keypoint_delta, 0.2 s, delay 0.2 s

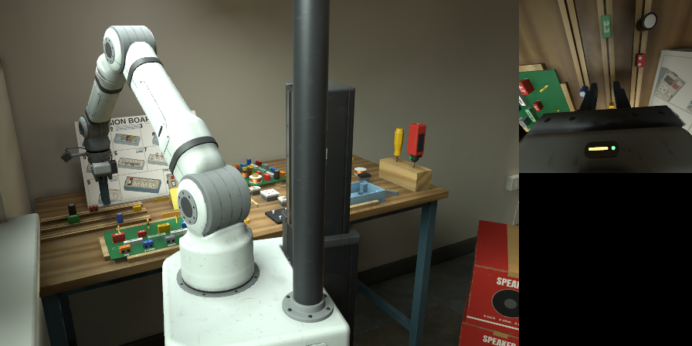R -477 472 1224, 1 100 -1, -43 1 90, 29. Base. Camera 544, -1 31 95, 100 2 0

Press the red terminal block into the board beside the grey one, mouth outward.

R441512547498500501498499501 B500500500
